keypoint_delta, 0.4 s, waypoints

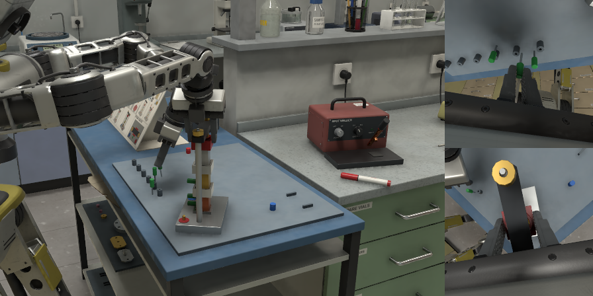R -46 385 1128, 5 92 38, 99 0 -12, 44. L -168 510 1288, -38 92 3, -7 0 -100, 10. Base. Camera 607, 0 34 94, 100 0 0

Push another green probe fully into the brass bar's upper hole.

R501506501508500497491500500 L473472473565516498563516490 B500500500
